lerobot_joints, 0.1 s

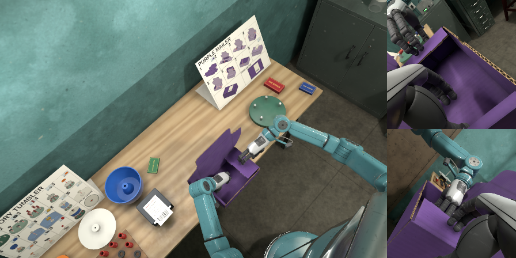R joints 51 27 -33 77 93 -67 -60, 562 -99 876, 8 41 -91, 20 88 42, 56, tips 15 11 125, 21 82 125, 4 82 125. L joints 66 12 -49 56 78 -76 -62, 575 61 817, -1 0 -100, -3 100 0, 43, tips 16 -17 124, 21 -75 125, 4 -76 125. Torso joints 263. Base. Camera 327 288 2067, 39 -24 -89, -69 -71 -11
{"right_j1.pos": 50.6, "right_j2.pos": 27.1, "right_j3.pos": -33.1, "right_j4.pos": 77.4, "right_j5.pos": 93.4, "right_j6.pos": -66.7, "right_j7.pos": -60.1, "right_grip.pos": 59, "right_thumb_x.pos": 15.2, "right_thumb_y.pos": 10.8, "right_thumb_z.pos": 124.6, "right_index_x.pos": 21.2, "right_index_y.pos": 82.3, "right_index_z.pos": 124.7, "right_middle_x.pos": 4.0, "right_middle_y.pos": 81.6, "right_middle_z.pos": 124.8, "left_j1.pos": 65.7, "left_j2.pos": 12.5, "left_j3.pos": -49.0, "left_j4.pos": 55.6, "left_j5.pos": 77.9, "left_j6.pos": -76.0, "left_j7.pos": -62.2, "left_grip.pos": 45, "left_thumb_x.pos": 16.1, "left_thumb_y.pos": -17.3, "left_thumb_z.pos": 123.7, "left_index_x.pos": 20.8, "left_index_y.pos": -74.8, "left_index_z.pos": 124.7, "left_middle_x.pos": 3.8, "left_middle_y.pos": -76.3, "left_middle_z.pos": 124.6, "t1.pos": 263.3, "forward.pos": 0.0, "left.pos": 0.0, "turn_left.pos": 0.0}

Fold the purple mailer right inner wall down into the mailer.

{"right_j1.pos": 53.1, "right_j2.pos": 24.0, "right_j3.pos": -36.2, "right_j4.pos": 72.4, "right_j5.pos": 90.8, "right_j6.pos": -68.1, "right_j7.pos": -70.3, "right_grip.pos": 54, "right_thumb_x.pos": 15.2, "right_thumb_y.pos": 14.8, "right_thumb_z.pos": 123.6, "right_index_x.pos": 21.2, "right_index_y.pos": 78.3, "right_index_z.pos": 124.7, "right_middle_x.pos": 4.0, "right_middle_y.pos": 81.3, "right_middle_z.pos": 125.1, "left_j1.pos": 65.1, "left_j2.pos": 12.1, "left_j3.pos": -49.3, "left_j4.pos": 53.7, "left_j5.pos": 77.6, "left_j6.pos": -75.5, "left_j7.pos": -63.5, "left_grip.pos": 46, "left_thumb_x.pos": 15.0, "left_thumb_y.pos": -17.8, "left_thumb_z.pos": 124.1, "left_index_x.pos": 21.6, "left_index_y.pos": -76.9, "left_index_z.pos": 125.8, "left_middle_x.pos": 3.8, "left_middle_y.pos": -76.7, "left_middle_z.pos": 125.6, "t1.pos": 262.4, "forward.pos": -0.1, "left.pos": 0.0, "turn_left.pos": 0.0}
